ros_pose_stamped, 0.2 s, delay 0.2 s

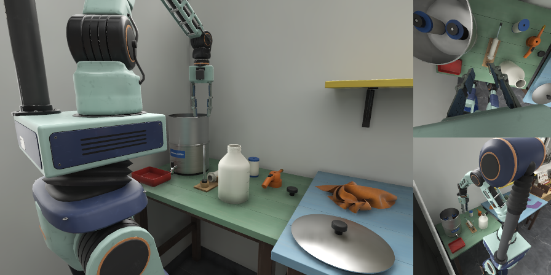R 482 169 311, 0 0 -100, 59 -81 0, 44. Base. Camera -176 -486 388, 71 68 -20, 69 -72 -1
pose: {position: {x: 0.4824, y: 0.1693, z: 0.3106}, orientation: {x: -0.951, y: -0.308, z: 0.001, w: 0.001}}
gripper: {position: 0.0444}
base: {forward: 0.0000, left: 0.0000, turn_left: 0.000}

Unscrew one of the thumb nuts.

pose: {position: {x: 0.5018, y: 0.2661, z: 0.3263}, orientation: {x: -0.947, y: -0.322, z: 0.002, w: 0.004}}
base: {forward: -0.0001, left: -0.0002, turn_left: 0.000}
